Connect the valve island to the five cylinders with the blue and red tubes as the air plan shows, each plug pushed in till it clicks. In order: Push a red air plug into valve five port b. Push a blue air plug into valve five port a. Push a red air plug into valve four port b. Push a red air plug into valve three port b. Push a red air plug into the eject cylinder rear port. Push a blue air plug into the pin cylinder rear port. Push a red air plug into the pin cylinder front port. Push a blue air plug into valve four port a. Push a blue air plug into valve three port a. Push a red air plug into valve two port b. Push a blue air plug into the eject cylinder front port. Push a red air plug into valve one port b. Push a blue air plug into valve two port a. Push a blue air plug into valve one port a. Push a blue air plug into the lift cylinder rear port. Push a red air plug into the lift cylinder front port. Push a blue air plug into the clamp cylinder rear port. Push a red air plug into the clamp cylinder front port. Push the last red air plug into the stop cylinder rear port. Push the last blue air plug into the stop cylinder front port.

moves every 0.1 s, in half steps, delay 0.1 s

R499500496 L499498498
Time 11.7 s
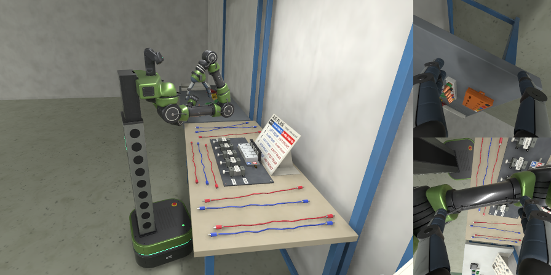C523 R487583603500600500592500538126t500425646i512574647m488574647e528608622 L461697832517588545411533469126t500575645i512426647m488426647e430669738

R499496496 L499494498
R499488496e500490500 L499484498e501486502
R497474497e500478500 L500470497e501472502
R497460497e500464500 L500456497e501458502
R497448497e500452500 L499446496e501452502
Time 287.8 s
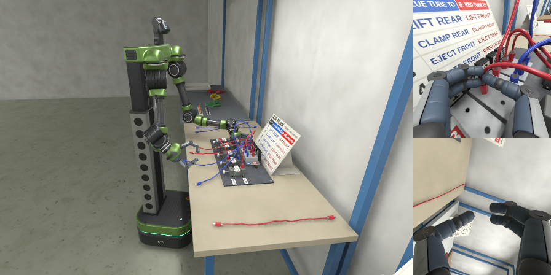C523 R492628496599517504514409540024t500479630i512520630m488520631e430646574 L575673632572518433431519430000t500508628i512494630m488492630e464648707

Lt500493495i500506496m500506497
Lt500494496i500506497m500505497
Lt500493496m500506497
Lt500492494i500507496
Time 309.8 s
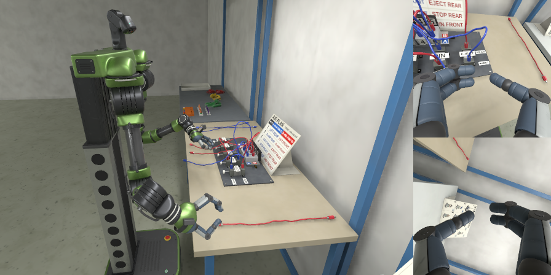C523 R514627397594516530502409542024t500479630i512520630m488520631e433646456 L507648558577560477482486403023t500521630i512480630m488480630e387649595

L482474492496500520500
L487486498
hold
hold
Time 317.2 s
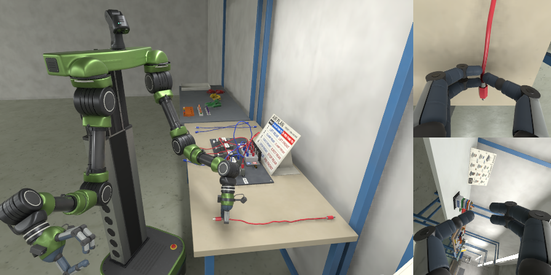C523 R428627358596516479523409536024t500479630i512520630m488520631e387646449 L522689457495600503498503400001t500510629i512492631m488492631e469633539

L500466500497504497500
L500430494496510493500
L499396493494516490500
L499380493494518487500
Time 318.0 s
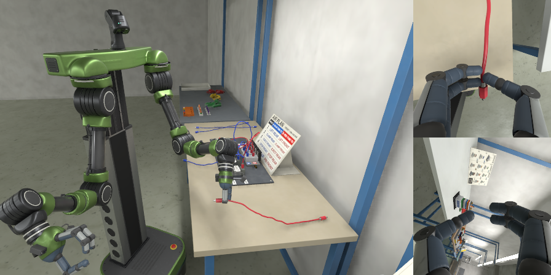C523 R427627358596516479523409536024t500479630i512520630m488520631e387646449 L523659455507600496482498402000t500509629i512492631m488492631e469632538

L497368503487518485500
L495368504485518486500
L495366504485518486500
L495366507484518485500
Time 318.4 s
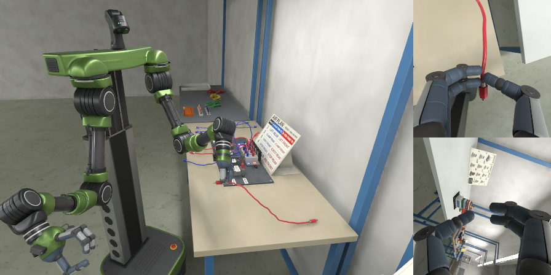C523 R427627358596516479523409536024t500479630i512520630m488520631e387646449 L523635455516598487471492405000t500509629i512492631m488492631e472629535

L494366508483518486500
L488368510481518487500
L484368512480518489500
L478370514480520489500
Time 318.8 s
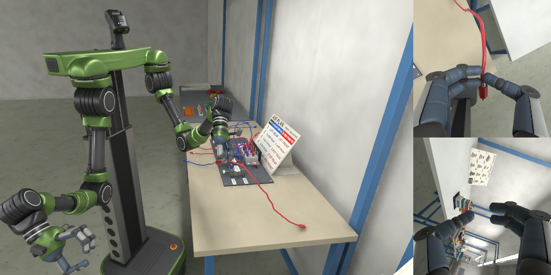C523 R427627358596516479523409536024t500479630i512520630m488520631e387646449 L521611455522594474459485410000t500509629i512492631m488492631e476624531

L476370518478520487500
L474372522478520487500
L474372528477520488500
L473376536475520490500
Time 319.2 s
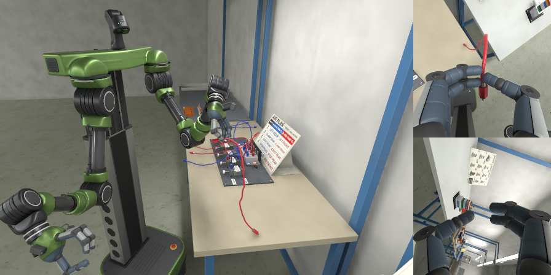C523 R427627358596516479523409536024t500479630i512520630m488520631e387646449 L517588458525588459447477419000t500509629i512492632m488492631e482618528

L478384554474520488500
L482396574475520487500
L487416598477522486500
L489434615480520486500
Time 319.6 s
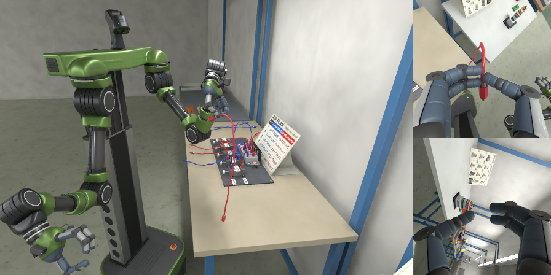C523 R427627358596516479523409536024t500479630i512520630m488520631e387646449 L514567467526578442435470430000t500509629i512492632m488492631e490611529

L491448627480520486500
L490456630480518483500
L492464631482518482500
L491470634482516479500
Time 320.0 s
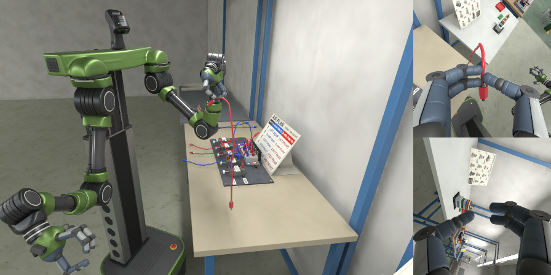C523 R428627358596516479523409536024t500479630i512520630m488520631e387646449 L512557489526567430424469442000t500509629i512492631m488492631e500611542

L493474636482514479500
L493478636482514476500
L493482636481512474500
L494486637481510472500
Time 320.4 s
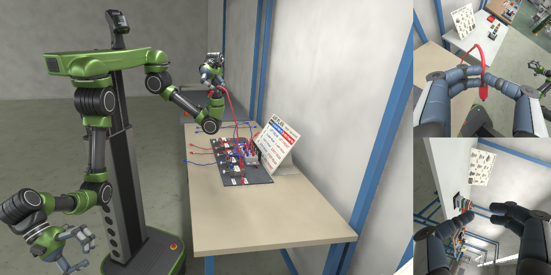C523 R427627358596516479523409536024t500479630i512520630m488520631e387646449 L511552512528554421415475453000t500509629i512492631m488492631e507612562

L494490637480508470500
L493494636480506470500
L490502635478502469500
L487508635478500466500
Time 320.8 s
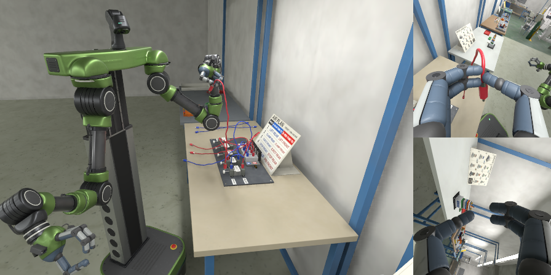C523 R428627358596516479523409536024t500479630i512520630m488520631e387646449 L510551536533538414410486459000t500509629i512492631m488492631e506617588

L484514635477496464500
L482520632477492464500
L478528627477488464500
L476536619477484464500
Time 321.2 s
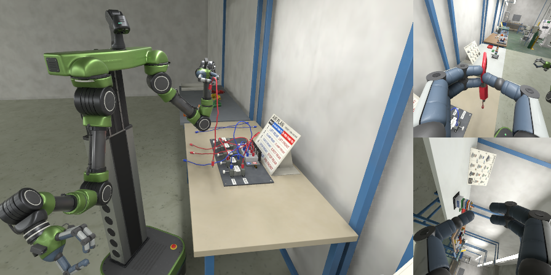C523 R428627358596516479523409536024t500479630i512520630m488520631e387646449 L508553559542518411410500457000t500509629i512492631m488492631e490626609

L476544607478478466500
L479550595481474469500
L479558579484468472500
L478560564485468476500
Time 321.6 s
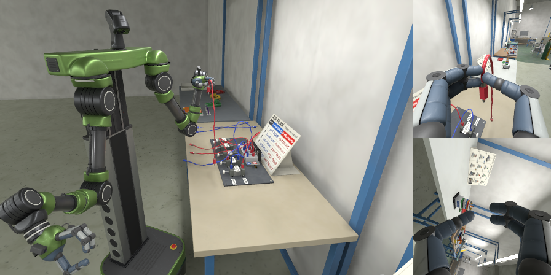C523 R428627358596516479523409536024t500479630i512520630m488520631e387646449 L504561578555497417418512445000t500508629i512492631m488492631e467639613

L483542538490476485500
L490520519
hold
hold
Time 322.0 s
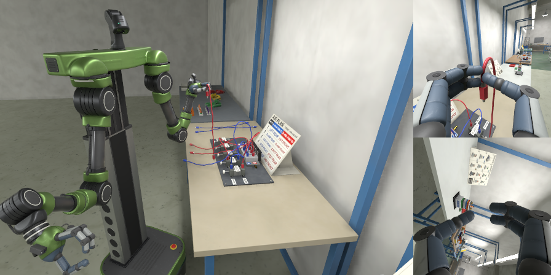C523 R427627358596516479523409536024t500479630i512520630m488520631e387646449 L501567585565487425427516434000t500508629i512492631m488492631e452646605

hold
L498504504500498500500
L493526517496484495500
L493550532492470494500
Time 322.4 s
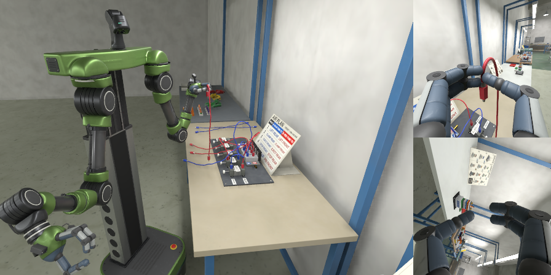C523 R428627358596516479523409536024t500479630i512520630m488520631e387646449 L502568585566487426427516433000t500509629i512493631m488492631e452646605

L508572546490460495500
L530582556492458499500
L548584565494460502500
L560584573497464505500
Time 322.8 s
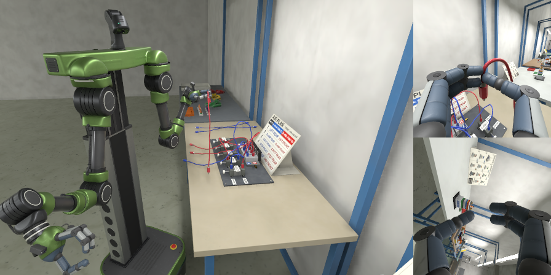C523 R427627358596516479523409536024t500479630i512520630m488520631e387646449 L505580594581481444446513417000t500509629i512493631m488492631e439651591

L564580580497466505500
L562578587500468506500
L558572592501470504500
L555570595503474503500
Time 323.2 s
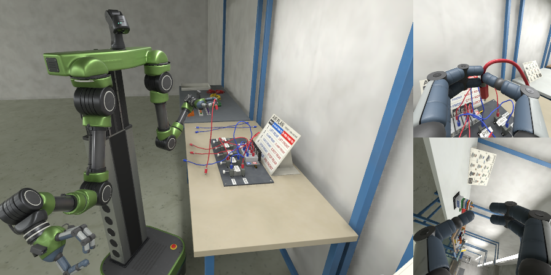C523 R428627358596516479523409536024t500479630i512520630m488520631e387646449 L517595608591483462463511408000t500509629i512493631m488492631e436651585

L557568596503476503500
L558568595503478503500
L561568595503482503500
L564568593504484502500
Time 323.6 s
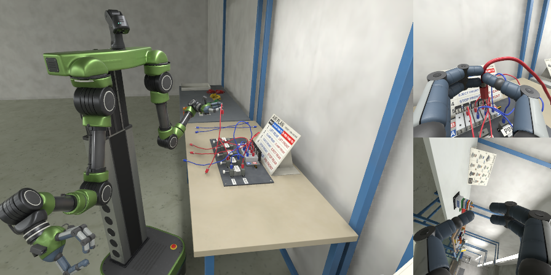C523 R427627358596516479523409536024t500479630i512520630m488520631e387646449 L527607626595484474476512404000t500509629i512494631m488492631e438651589

L566568591504486502500
L567570587505486503500
L571574579504488505500
L573580569504492505500
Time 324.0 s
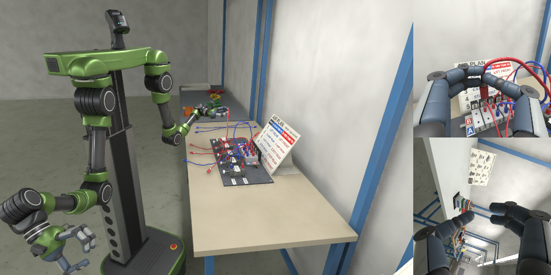C523 R428627358596516479523409536024t500479630i512520630m488520631e387646449 L540620642597485482484515402000t500508629i512494631m488492631e443649598

L578586557502494506500
L582588543504496507500
L590586525502498509500
L593586507501502510500
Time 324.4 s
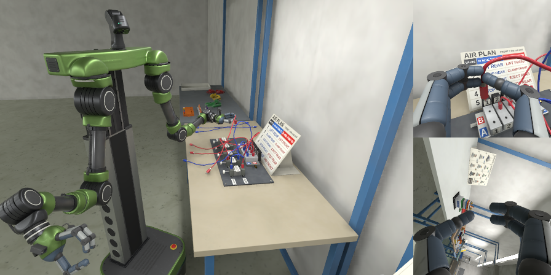C523 R428627358596516479523409536024t500479630i512520630m488520631e387646449 L554636651598489484486516402000t500508629i512494631m488492631e451646607

L589588487500504513500
L577590470500506513500
L557584465500506513500
L535574470501506510500
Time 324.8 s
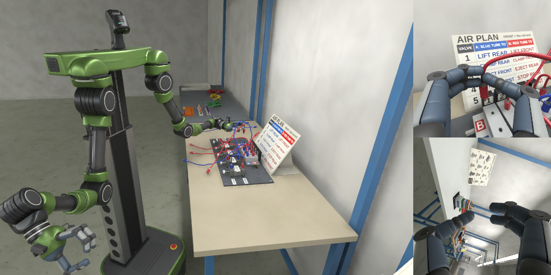C523 R428627358596516479523409536024t500479630i512520630m488520631e387646449 L570653649598495481482516403000t500508629i512494631m488492631e460642613

L517556477499506508500
L507540483500504506500
L502522490
L500512494500502503500
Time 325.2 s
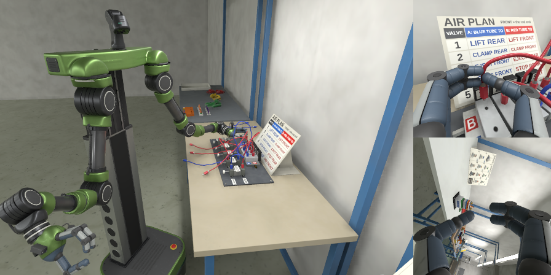C523 R428627358596516479523409536024t500479630i512520630m488520631e387646449 L574663645598499478478515403000t500508629i512494631m488492631e465640614

L499506498
hold
hold
hold
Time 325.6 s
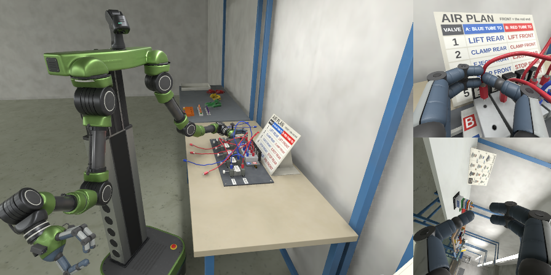C523 R428627358596516479523409536024t500479630i512520630m488520631e387646449 L574664644597500477477514404000t500508629i512494631m488492631e465639614

hold
hold
L499498498
L497498497
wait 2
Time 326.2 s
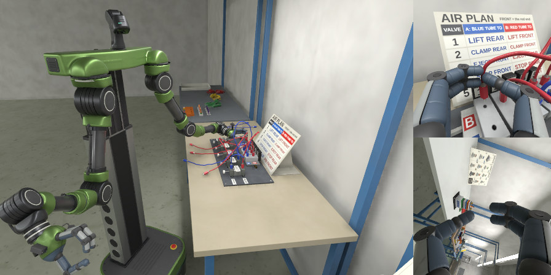C523 R428627358596516479523409536024t500479630i512520630m488520631e387646449 L574664644597500477477514404000t500508629i512494631m488492631e465639614

hold
L497510500503498497500
L496522498506498495500
L497524497
